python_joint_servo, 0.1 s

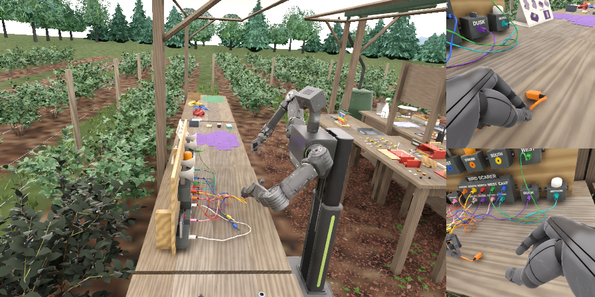R joints 17 130 -73 126 -155 -37 -68, 271 -374 1022, -5 75 -66, 98 -9 -17, 12, tips 12 22 105, 13 57 106, 5 37 62, -8 34 55, -18 33 50. L joints 59 31 -104 109 -153 21 -93, 346 -91 843, -38 -55 -74, -82 57 0, 0, tips 13 -35 105, 14 -43 105, 5 -38 53, -9 -36 47, -18 -35 43. Torso joints 759. Base. Camera 653 1483 1739, -7 -93 -35, -100 6 5
right.servo_j([0.301, 2.273, -1.267, 2.202, -2.702, -0.649, -1.188])
right.gripper.move(0.012)
right.move_thumb(0.012, 0.022, 0.105)
right.move_index(0.013, 0.057, 0.106)
right.move_middle(0.005, 0.037, 0.062)
right.move_ring(-0.008, 0.034, 0.055)
right.move_little(-0.018, 0.033, 0.050)
left.servo_j([1.027, 0.534, -1.822, 1.906, -2.664, 0.375, -1.622])
left.gripper.move(0.000)
left.move_thumb(0.013, -0.035, 0.105)
left.move_index(0.014, -0.043, 0.105)
left.move_middle(0.005, -0.038, 0.053)
left.move_ring(-0.009, -0.036, 0.047)
left.move_little(-0.018, -0.035, 0.043)
torso.move(0.759)
base.move(0.000, 0.000, 0.000)

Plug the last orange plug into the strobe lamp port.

right.servo_j([0.301, 2.274, -1.267, 2.201, -2.702, -0.650, -1.187])
left.servo_j([1.014, 0.566, -1.830, 1.841, -2.579, 0.291, -1.736])
left.move_thumb(0.015, -0.058, 0.094)
left.move_index(0.019, -0.020, 0.095)
